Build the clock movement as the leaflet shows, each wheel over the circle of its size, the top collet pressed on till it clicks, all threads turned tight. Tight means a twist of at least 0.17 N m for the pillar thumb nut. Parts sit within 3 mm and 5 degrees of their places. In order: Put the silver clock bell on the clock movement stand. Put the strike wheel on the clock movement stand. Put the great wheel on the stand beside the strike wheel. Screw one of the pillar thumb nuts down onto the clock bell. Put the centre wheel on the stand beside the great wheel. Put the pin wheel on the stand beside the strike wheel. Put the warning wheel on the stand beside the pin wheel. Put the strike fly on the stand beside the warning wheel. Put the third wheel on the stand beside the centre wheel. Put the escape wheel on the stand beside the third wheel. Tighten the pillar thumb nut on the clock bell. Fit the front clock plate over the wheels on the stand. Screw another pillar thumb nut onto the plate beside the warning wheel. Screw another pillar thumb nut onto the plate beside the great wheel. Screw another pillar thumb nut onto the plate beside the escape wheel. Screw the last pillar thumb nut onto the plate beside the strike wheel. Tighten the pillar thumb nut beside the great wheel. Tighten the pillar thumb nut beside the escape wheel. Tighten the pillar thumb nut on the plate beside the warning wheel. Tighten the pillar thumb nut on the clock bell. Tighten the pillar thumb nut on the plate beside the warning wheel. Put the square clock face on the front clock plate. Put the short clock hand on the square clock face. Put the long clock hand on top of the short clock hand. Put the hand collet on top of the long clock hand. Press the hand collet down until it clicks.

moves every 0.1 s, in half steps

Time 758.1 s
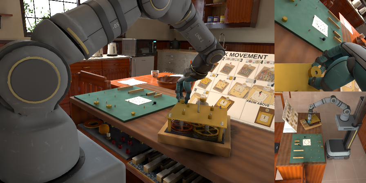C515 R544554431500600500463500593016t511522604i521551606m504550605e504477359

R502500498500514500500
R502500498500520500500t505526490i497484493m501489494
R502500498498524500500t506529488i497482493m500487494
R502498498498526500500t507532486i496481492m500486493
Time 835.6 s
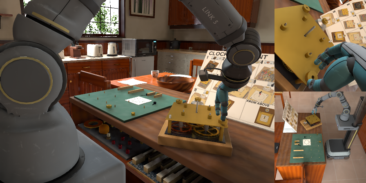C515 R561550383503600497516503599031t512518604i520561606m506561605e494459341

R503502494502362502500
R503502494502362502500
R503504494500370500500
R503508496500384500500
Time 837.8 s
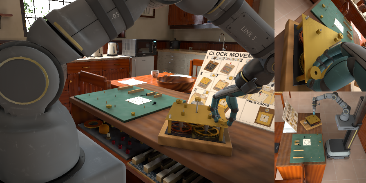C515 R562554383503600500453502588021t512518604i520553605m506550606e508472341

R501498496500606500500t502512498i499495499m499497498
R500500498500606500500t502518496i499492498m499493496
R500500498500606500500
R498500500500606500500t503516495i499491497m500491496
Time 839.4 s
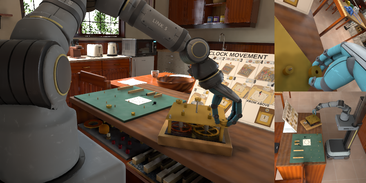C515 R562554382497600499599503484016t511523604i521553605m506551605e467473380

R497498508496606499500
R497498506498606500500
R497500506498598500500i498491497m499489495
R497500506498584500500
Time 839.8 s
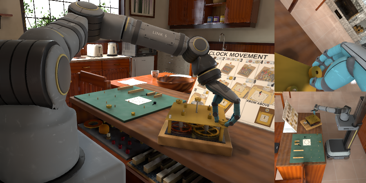C515 R562554382497600501569503428016t509523604i520553606m506552606e467490389

R497500506498558502500
R497498508498534502500
hold
hold
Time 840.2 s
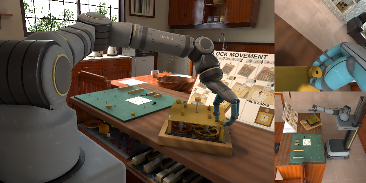C515 R562554382497600501548502412016t509524604i520553606m506552606e472495390

Rt505514496
hold
R500500500500500500500
hold
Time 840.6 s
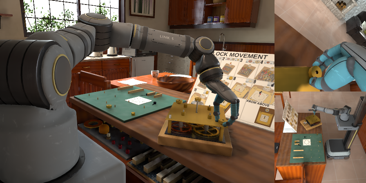C515 R562554382498600501548502412016t510523604i520553606m506552606e472495390

hold
hold
R502500500500500500500
hold
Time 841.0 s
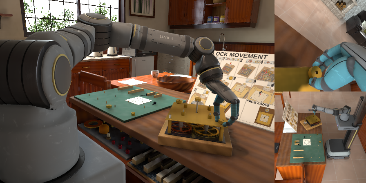C515 R562554381498600501547502412016t510523604i520552605m506551606e472495390

hold
hold
R499498506498496502500t503513497i499494498m499493497
R499496510497494504500t501505499i500498499m500497499
R499488510497490504500t500499500i500501500m500501500
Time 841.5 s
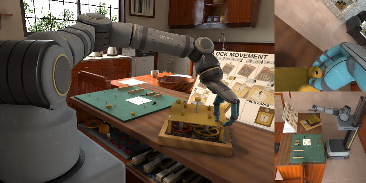C515 R562554382498600501548502412017t510522604i520552605m505551606e472495390

R499480508499482504500i500501500
R499476506500462502500t500497500i500501500m500501499
R499478504500436502500t500497500i499501500m500500499
R499484504498406500500t500494500i499505500m500504499
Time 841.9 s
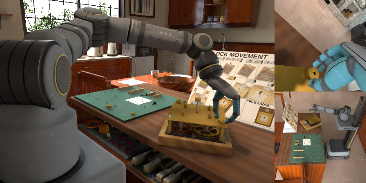C515 R562551382497600501561503421022t510520604i520555606m505555606e469491389

R498492502498384500500t502496500i500506500m500508499
R498498500498372500500t502498500m500507499
R498502498500368500500m500504500
R500504498500370500500t501501500
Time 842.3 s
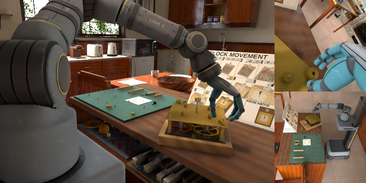C515 R562551383496600498597504474032t512517604i520561606m506561605e466473380

R500502498500376498500e588376334
R502494502502380498500e591412335
R504488503502384500500m500499500
R506486503502382502500
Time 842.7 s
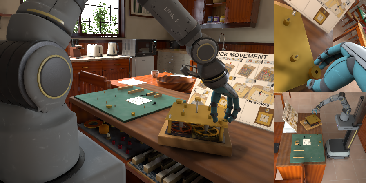C515 R561552382496600496592505539031t512518604i520561606m506562605e479457355

R508486503502376502500
R506490503502370500500
R504494503504364501500
R502498502504362501500
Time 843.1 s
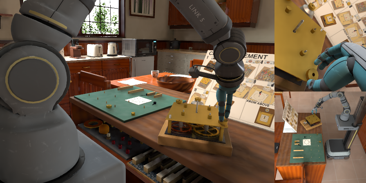C515 R562550383500600493547506588031t512518604i520561606m506561605e491457344

R502500500504362503500
R500500498502362502500
R501500496502362502500
R501502496500368500500
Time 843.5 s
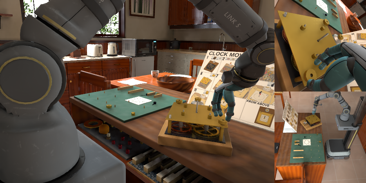C515 R562550383503600495473505596031t512518604i520561606m506561605e503467343

R501508496500380500500
R498512498500402500500
R498520498500432502500
R498522500500460502500
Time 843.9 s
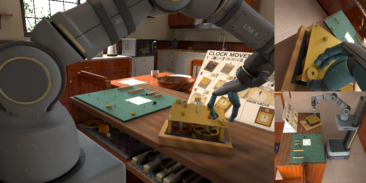C515 R562552383506600498424505565031t512518604i520561606m506561605e511478346

R500518500
R500510500500492500500
hold
hold
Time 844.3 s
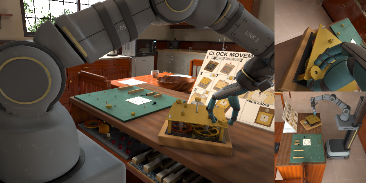C515 R562554383505600498419505559031t512518604i520561606m506561605e513481346

hold
R500500500500502500500t501503500i500495500m500496500
Rt501504500i500494500m500495500
Ri500494500m500495500
R502500500500506500500t500499501i500494500m500495500
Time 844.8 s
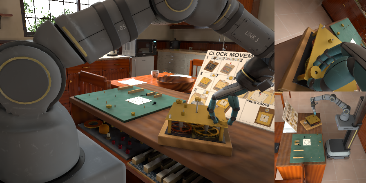C515 R562554383505600498419505559024t512520604i520555606m505556605e513481346

R500500500500524500500t500498500i500494500m500495500
R500500500500544500500i500494500m500495500
R502500500500570500500i499499500m500494500e471452490
R504500501500588500500i499500499m500494500
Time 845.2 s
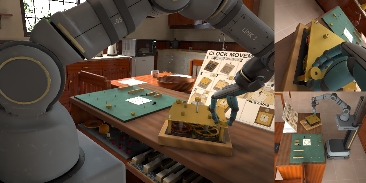C515 R562554383504600497436505577021t512518604i520552606m506551606e511477345

R504500501500600500500t501505500i499496499m500498499
R504500499500604500500t501511498i499492498m499496497
R503500496500606500500t502517496i499490497m499495496
R502500498500606500500t502512498i499493498m500496498
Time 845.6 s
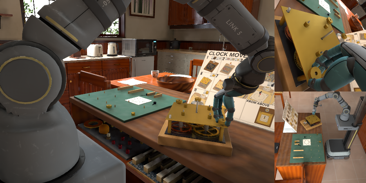C515 R562554383502600495487505599017t511520604i521550606m505549604e504467343

R500500498498606500500t503512497i498492497m500496498
R500500498498606500500t504514497m500495498
R500500498500606500500t505516496i498491497m500494497
R500500498500606500500t505515496
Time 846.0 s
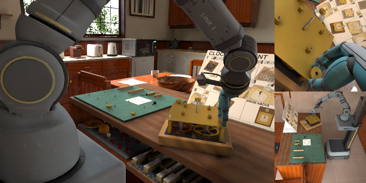C515 R563554383499600495544505590016t510521604i520550605m506549605e495460343

R498500498500606500500
R498502500498606500500
R496502499498606500500
R496504499498606500500e423518617
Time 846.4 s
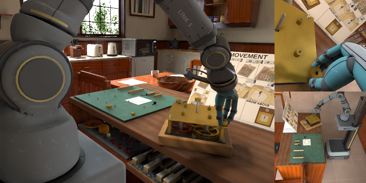C515 R563554382496600496586506551016t510522604i521550606m506551605e486457349

R498504500500606500500t507514497m499492497
R498502500498606500500
R498502502498606500500t504514496m499493497
R497500504496606497500e413630646
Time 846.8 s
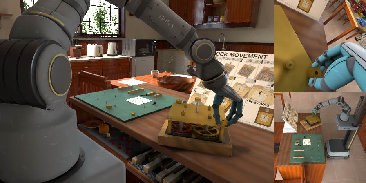C515 R563554382494600500600506503016t510522604i521550606m505550605e473465371

R497500504496606497500
R495500503496606499500
R495500505496606499500
R497498506496604501500
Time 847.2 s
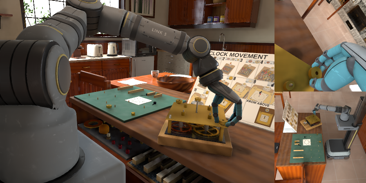C515 R563554382495600503581506442016t509522604i521550606m505551605e466484387

R497498506496594501500
R497500506498580502500
R497500506498554500500
hold
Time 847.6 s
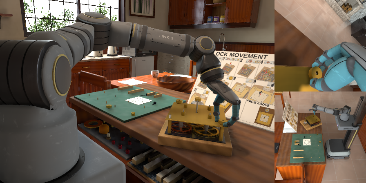C515 R562554382497600504551505414016t509522604i521551606m505551605e471495390

hold
hold
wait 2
R500500500500500500500
hold
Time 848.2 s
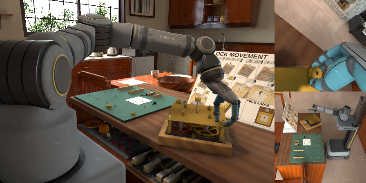C515 R562554381497600504548505412016t509522604i521551606m505551605e472496390

hold
hold
R502500500500500500500
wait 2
Rt506514496i498490496
Rt504510498i498493498m500495498
R499498504499498504500t501503500i500498500m500499500
R499496508499496504500t500499500i500501500m500501500
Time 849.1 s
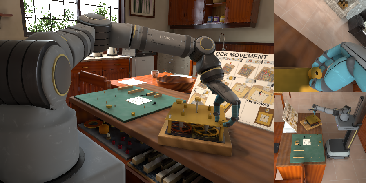C515 R562554381498600504548504412017t509521604i520550606m505551605e472496390

R499488508499492504500i500502500m500502500
R499480508500482502500t500498500m500502500
R499478506500460502500t500497499i500502499m500501499
R501480504500434502500t501494500i499507499m500506499
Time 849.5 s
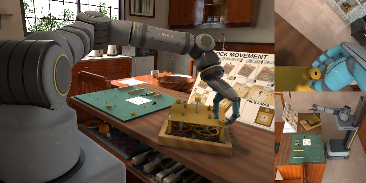C515 R562552382496600504555505416023t508519604i521554606m505555606e470493389

R502486502500404502500t503496501i499509499m500507499
R502494500500384500500t503499501
R500498500500370500500t503501501i500503500m500503500
R498502500500366500500
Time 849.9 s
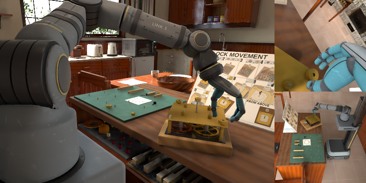C515 R562550383494600501591506459033t511516604i520563605m505562605e466479384

R498502500500370500500i500499500
R500500500500374498500i500499500
R502494502502378500500e590418343
R506488503505380505500
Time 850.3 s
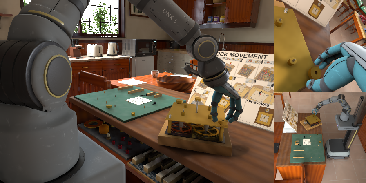C515 R562552382493600496596508527032t512517605i520561605m505562605e477459361

R506486503505376507500
R506488503505370505500e576508434
R503492505506366503500
R501496504504362503500
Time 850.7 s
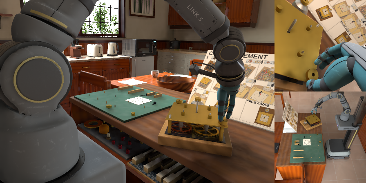C515 R562550383494599492557510581032t512517605i520561605m505562605e489458348

R500500502504362503500
R498502498502362502500
R497502495502362502500
R497500495502364500500
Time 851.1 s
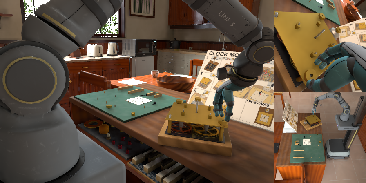C515 R562550383499600490486510599032t512517605i520561605m505562605e501466347

R499504496502372500500
R498508498502386502500
R498516498500410502500
R498522498500440502500
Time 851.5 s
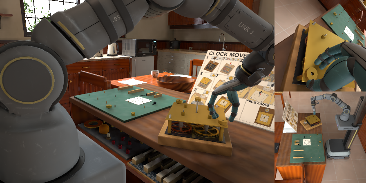C515 R562551383505600493429509569032t512517605i520561605m505562605e510478349

R498522498500466500500
hold
hold
hold
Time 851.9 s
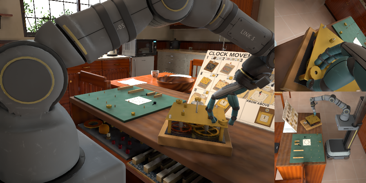C515 R562554383506600493419509558032t512517605i520561605m505562605e512481350

hold
Rt501503500i500498500m500498500
R502502500498504500500t501506500i500495500m500496500
hold
R502502500500508500500t500505500i500495500m500496500
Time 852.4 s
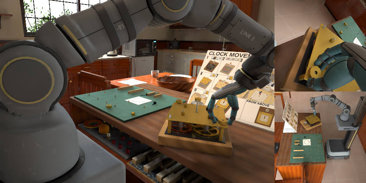C515 R562554383506600493419509558027t513520605i520559605m505559605e512481350

R500502500500524500500t500499500i500495500m500496501
R500502500500546500500i500495500m500496500
R502502502500570500500i500495500m500495500e473456492
R502502500500590500500i500495500m500495500
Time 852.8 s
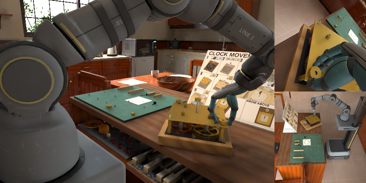C515 R562554383504600492431509572022t512519605i520553605m505554605e510478349

R504502501500600500500i500501500m500495500
R504502501498606500500m500495500
R504502499498608500500t501504499i499499500m500500499
R502502498500608500500t501511498i499495499m500498499
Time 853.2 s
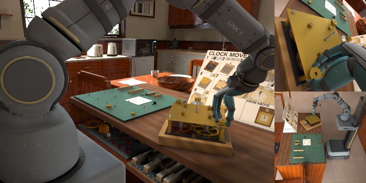C515 R562554383500600491479509597020t512518605i520552605m505550605e503469347

R503502496500608500500t502517496i499492498m500496498
R502502498500608500500t503520495i499491497m499493497
R500500498500608500500m499493497
R500500498500608500500t505518495
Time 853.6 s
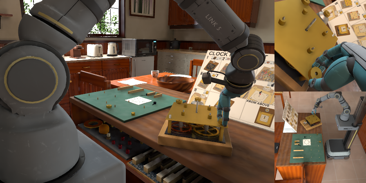C515 R562554383495600492537509593017t510521604i521549605m505550605e495461347

R500500498500606500500t506518495m500492497
R500502498500606500500e442484540
R498502500500606500500
R498504500498606500500
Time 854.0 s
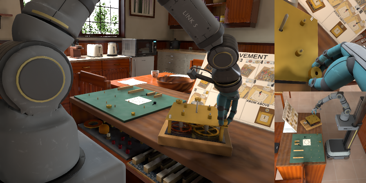C515 R563554382491600497581509557016t510521604i521550605m505551605e486458351

R498504500498608500500
R498504500498606500500
R498502502498608500500t507517496m499492497
R496500501498606500500
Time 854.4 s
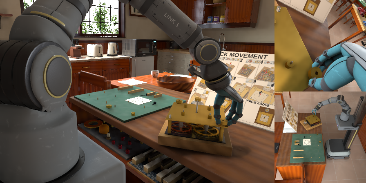C515 R563554382490599502599510504016t510521604i521550605m505550605e475464369

R495500503498608500500e435624620
R497500504498604498500
R497500506498586498500
R497500506498564498500
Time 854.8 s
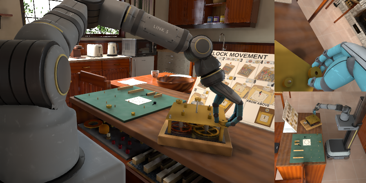C515 R563554382493600507586509450017t511522605i521551605m505551605e467482385

R499500506500548500500t506517495i497490497m500492496
R499500506500540500500
R499500506500536502500
R499500506500536502500
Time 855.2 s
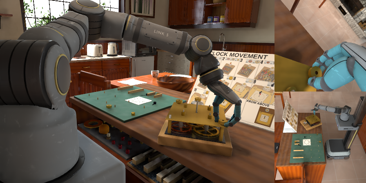C515 R562554382495600508573509432017t512522605i519552606m505551605e467488388

R499500506500544502500
R499502506500552500500
R501500506500542500500
R501500506500526500500
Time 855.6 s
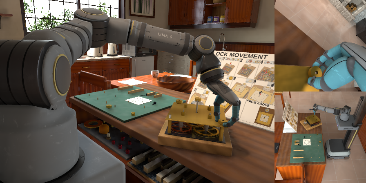C515 R562554382497600508555509417017t513522605i519552606m505551605e470493389

hold
Rt504515495i498487495m500491496
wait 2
R502500500500500500500
hold
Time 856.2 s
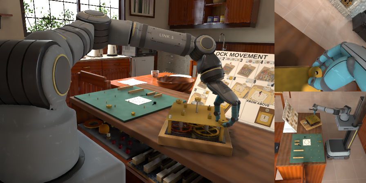C515 R562554382498600508548508413017t512522604i520552606m505551605e471494389

hold
hold
R502500500500500500500
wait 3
Rt505517496i499489496m500493497
R502500502t502509498i499495498m500496498
R501500508502498502500t499500500i499500500m499500500
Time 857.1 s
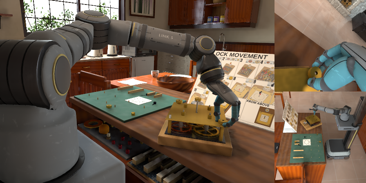C515 R562554381499600508548508413018t512521604i520551605m505550605e471494389

R501494510501496504500t500499500i499501500m500501500
R501486508501492504500t500498500i500502500m500502500
R501480506500474502500t501498500i500502500m500501500
R501476504500450500500t500497500i500502500m500501499
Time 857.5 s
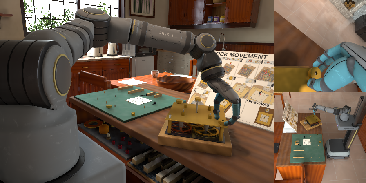C515 R562552382497600509554509416023t512519604i520555606m505555606e471492389

R501480504500420500500t500495500i500508499m500507499
R501488504500394500500t501498500i500508499m501508499
R502496502500376500500t501500500i500505500
R500502500500368500500m500502500
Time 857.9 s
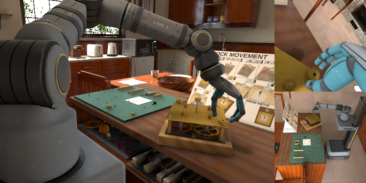C515 R562551383492599506590510458033t512517604i520562605m506562605e467480384

R500504500500364500500
R500502500500362500500i500499500
R502496502504364501500e593412341
R504488503512370502500
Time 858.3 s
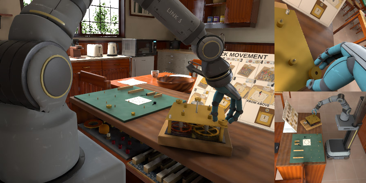C515 R562552383488599499595512530032t512517604i520561606m505562605e478460363

R506486503517376506500
R506488503515372508500
R506492503511368506500
R502496502506362503500e579548487
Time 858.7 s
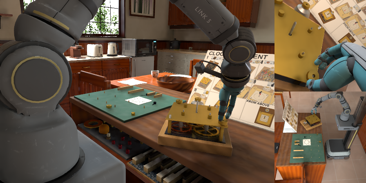C515 R562550383486599496553511584032t512517604i520561606m505562605e491459349

R500500502504360503500
R498502500502360502500
R496502499502360502500
R496502497502362502500
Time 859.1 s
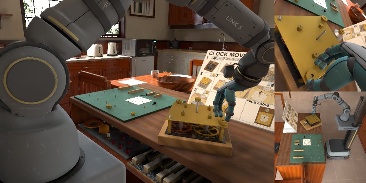C515 R562551383492599487480511597032t512517604i520561606m505562605e503469349

R496502497500366502500
R498506498500380502500
R498510498500398502500
R498518498500428500500
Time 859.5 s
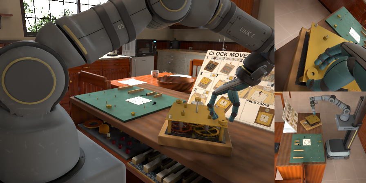C515 R562552383501599485425511565032t512517604i520561606m505562605e511482351

R498522498500456500500
R498518500
R500510500500492500500
Rm500500501
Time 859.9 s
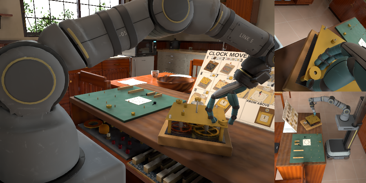C515 R562554383503599485417510554031t512517604i520561605m505560604e513486353

hold
hold
Rt500503500i500496500m500499501
Rt500505500i500495500m500497501
R502504498498504500500i500495500
